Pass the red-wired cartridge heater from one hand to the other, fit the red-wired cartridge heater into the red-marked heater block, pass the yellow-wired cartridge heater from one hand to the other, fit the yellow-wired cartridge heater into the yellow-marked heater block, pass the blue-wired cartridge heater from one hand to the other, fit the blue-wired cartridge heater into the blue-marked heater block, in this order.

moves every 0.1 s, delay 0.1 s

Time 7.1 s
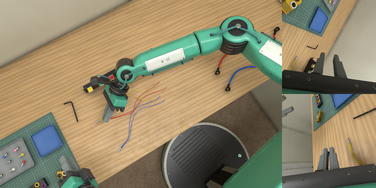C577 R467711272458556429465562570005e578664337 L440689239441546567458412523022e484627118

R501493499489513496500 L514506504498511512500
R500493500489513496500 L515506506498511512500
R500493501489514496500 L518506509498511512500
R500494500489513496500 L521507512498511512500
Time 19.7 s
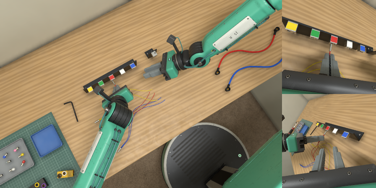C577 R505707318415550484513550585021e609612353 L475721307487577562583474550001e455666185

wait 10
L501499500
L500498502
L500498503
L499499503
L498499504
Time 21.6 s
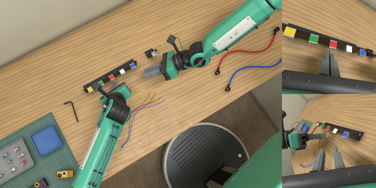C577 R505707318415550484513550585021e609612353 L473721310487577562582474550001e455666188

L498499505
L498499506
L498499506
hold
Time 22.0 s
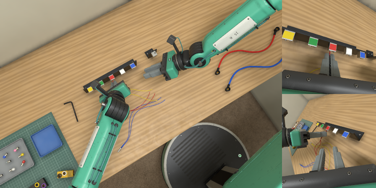C577 R505707317415550484513550585021e609612353 L472721312487577562583474550001e455666189

hold
hold
R501499500
L500499502
L501499500
L501499500500500501513
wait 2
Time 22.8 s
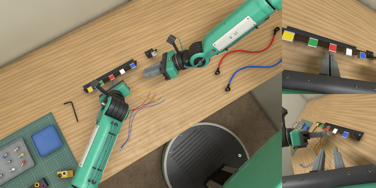C577 R505707318415550484513550585021e610612353 L472721312487578562583474550003e455666189

hold
L502493496
L501483491
R498499496502499500503e496504500 L500474483502499499503
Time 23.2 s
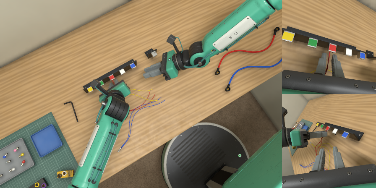C577 R505707318415550484513550585021e609612353 L472720311487577562583474550014e455665189

R491500490504496499500e491505498 L498468474505496497500
R483501483507491497500e482503492 L496470469508494495500
R476502478509488496500 L494478468510492493500
R472501475511486496500 L494486470512490492500
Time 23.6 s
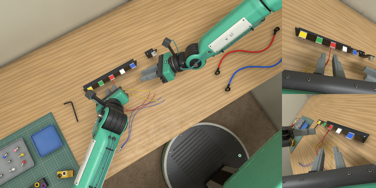C577 R501708314417553481508545589024e605612351 L471708301486573566579467552017e455661175

R473502475511486496500 L494490472512490492500
R473502475511486496500 L494491473512490492500
R474501475511486495503 L494492473513490492500
R474501475511486495500 L494492473513490492503
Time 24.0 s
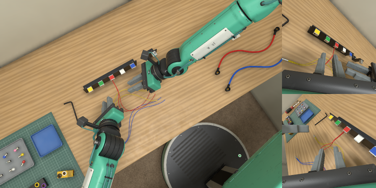C577 R488709303425561474491530595024e592611341 L468703288484562577565449556017e459660156

R474502476511485496500 L494492473512490492500
R473502476511485496500 L494492474512490492500
R473502476511486496500 L493492474513490492500
R473503475511486496503 L493493473513490492500
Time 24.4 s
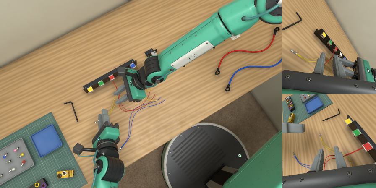C577 R476711292437571469471515595027e580613332 L465700276478549584550431553020e466657139

R471505473511486495500 L493493472513489492500
R471511474510488496500e472533477 L493492472512489492500
R472519475507491498500e475544481 L492492472512490492500
R477522481504495499500e480546485 L493492473512490492500
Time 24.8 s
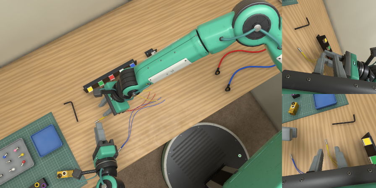C577 R463714280448580470453503588030e568623322 L461697264469535588533417545020e473651127

R485519487502498500500e488537490 L494493475512491493500
R493511494e495524496 L495493479510493494500
R498504497 L497494484507495495500
L499496491504497497500
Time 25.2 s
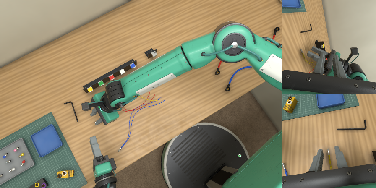C577 R455722274451582470448500586030e563638318 L458695253461524589519408533020e479643120

L500498497
hold
L501499500
hold
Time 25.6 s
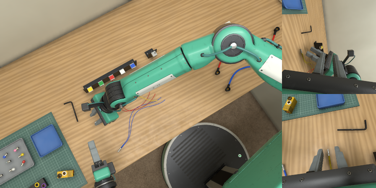C577 R455722274451582471449500586030e562638317 L457694251459522589515406530020e480641119

hold
hold
R502498501
hold
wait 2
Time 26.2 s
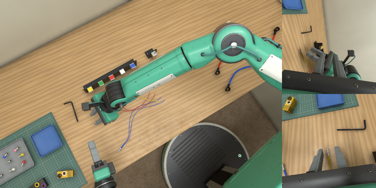C577 R455722274451582471449500586030e563638318 L458694251459522589515406530020e480641119

R500508495500500500488e498515498
R498517491e495526495
R498519493e496527496
R500515498e499524499
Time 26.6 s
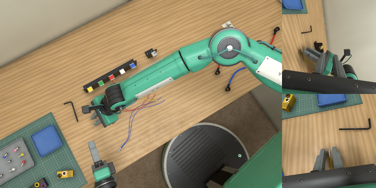C577 R454727272451582470449500586018e562643317 L458694251459522589515406530020e480641119

R502509499
R502504500
hold
hold
